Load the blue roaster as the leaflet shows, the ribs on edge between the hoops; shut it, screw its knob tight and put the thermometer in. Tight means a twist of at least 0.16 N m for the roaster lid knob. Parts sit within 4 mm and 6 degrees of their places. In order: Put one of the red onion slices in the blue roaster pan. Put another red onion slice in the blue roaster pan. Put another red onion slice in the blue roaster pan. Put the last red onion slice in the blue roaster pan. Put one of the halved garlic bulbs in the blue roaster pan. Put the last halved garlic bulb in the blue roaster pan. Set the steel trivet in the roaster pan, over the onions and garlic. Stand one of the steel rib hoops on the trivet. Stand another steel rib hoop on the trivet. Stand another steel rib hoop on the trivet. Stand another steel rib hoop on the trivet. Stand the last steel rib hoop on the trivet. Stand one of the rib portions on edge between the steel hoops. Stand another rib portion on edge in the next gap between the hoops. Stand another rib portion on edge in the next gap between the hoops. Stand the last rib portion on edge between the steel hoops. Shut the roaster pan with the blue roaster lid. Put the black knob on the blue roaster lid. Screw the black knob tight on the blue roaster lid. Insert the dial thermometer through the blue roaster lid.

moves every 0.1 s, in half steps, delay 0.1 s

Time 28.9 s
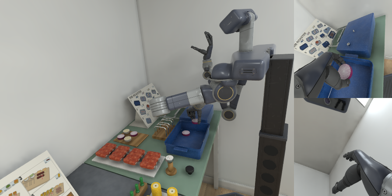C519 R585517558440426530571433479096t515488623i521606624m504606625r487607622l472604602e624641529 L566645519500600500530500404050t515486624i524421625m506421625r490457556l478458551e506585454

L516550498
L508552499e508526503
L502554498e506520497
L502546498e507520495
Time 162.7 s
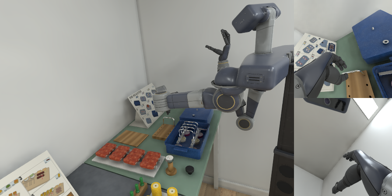C519 R600517530446426540566433466096t515488623i521606624m504606625r487607622l472604602e634641494 L522642560500600500481500402015t515468625i523438625m506438625r490460566l479461560e511579458

L498514502
L502504498
hold
hold
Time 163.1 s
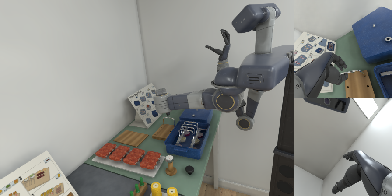C519 R600517529446426540566433466096t515488623i521606624m504606625r487607622l472604602e633641494 L521644561500600500481500402015t515468625i523438625m506438625r490460566l479461560e511581459

hold
hold
L500498498
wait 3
L504508496500502500500
L507520495
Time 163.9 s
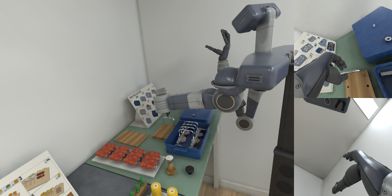C519 R600517529446426540566433466096t515488623i521606624m504606625r487607622l472604602e633641494 L521645561500600500480500402015t515468625i523438625m506438625r490460566l479461560e511581459

L504524496e505512507
L502526498e506510505
L502526498
L502524498
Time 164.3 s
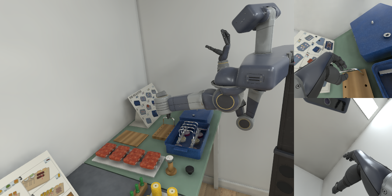C519 R600517529446426540566433466096t515488623i521606624m504606625r487607622l472604602e633641494 L522651560500600500480500402015t515468625i523438625m506438625r490460566l479461560e512584459

L502522498
L502518498
L502510498
hold
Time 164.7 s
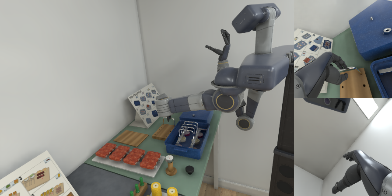C519 R600517529446426540566433466096t515488623i521606624m504606625r487607622l472604602e633641494 L522655560500600500480500402015t515468625i523438625m506438625r490460566l479461560e513587459

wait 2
Lt500494500i500504500m500505500
hold
Lt500494500i500505500m500505500
Lt500495500i500505500m500505500
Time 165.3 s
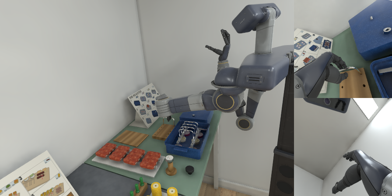C519 R600517529446426540566433466096t515488623i521606624m504606625r487607622l472604602e633641494 L522655560500600500480500402006t515463625i524442625m506442625r490460566l479461560e513587459

Lt500495500i500505500m500505500
Li500505500m500505500
L500496496t500496499i500501500m500501500
L497496492t500492497i499503498m500503498r500500498l500499498
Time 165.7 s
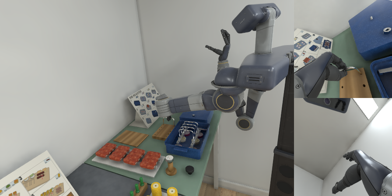C519 R600517529446426540566433466096t515488623i521606624m504606625r487607622l472604602e633641494 L522655560500600500480500402000t515458625i524447626m506448626r490460566l479461560e513587459

L495494489t501490496i499504498m500504497r500500497l501500497
L497490490t500495498i500502499m500502499r500500497l501499497
L499486492t500497499r500500497l501500498
L500482496t501493498i499504499m500503499r500500497l500500498
